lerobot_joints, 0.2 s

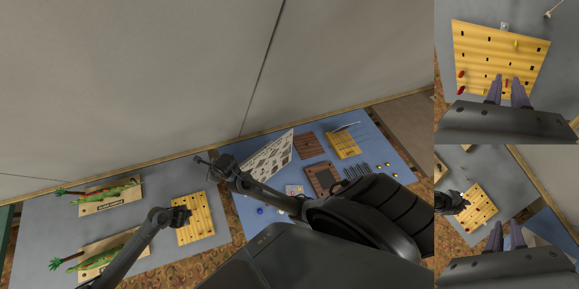R joints -13 9 -34 131 20 -99 150, 325 -68 320, 21 21 -96, 70 -71 0, 18. L joints 27 37 -81 98 -56 -50 24, 246 151 92, 0 0 -100, 96 -29 0, 23. Torso joints 707. Base. Camera 206 -31 995, 30 -20 -93, -56 -83 0
{"right_j1.pos": -12.9, "right_j2.pos": 8.7, "right_j3.pos": -33.6, "right_j4.pos": 130.8, "right_j5.pos": 20.2, "right_j6.pos": -98.9, "right_j7.pos": 150.4, "right_grip.pos": 20, "left_j1.pos": 26.6, "left_j2.pos": 37.2, "left_j3.pos": -81.0, "left_j4.pos": 98.3, "left_j5.pos": -56.3, "left_j6.pos": -50.4, "left_j7.pos": 23.6, "left_grip.pos": 24, "t1.pos": 706.8, "forward.pos": 0.0, "left.pos": 0.0, "turn_left.pos": 0.0}

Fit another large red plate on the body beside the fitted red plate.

{"right_j1.pos": -13.0, "right_j2.pos": 8.6, "right_j3.pos": -33.6, "right_j4.pos": 130.7, "right_j5.pos": 20.3, "right_j6.pos": -98.7, "right_j7.pos": 150.2, "right_grip.pos": 20, "left_j1.pos": 26.7, "left_j2.pos": 32.1, "left_j3.pos": -82.7, "left_j4.pos": 94.6, "left_j5.pos": -55.5, "left_j6.pos": -51.9, "left_j7.pos": 24.5, "left_grip.pos": 24, "t1.pos": 707.3, "forward.pos": 0.0, "left.pos": 0.1, "turn_left.pos": 0.0}
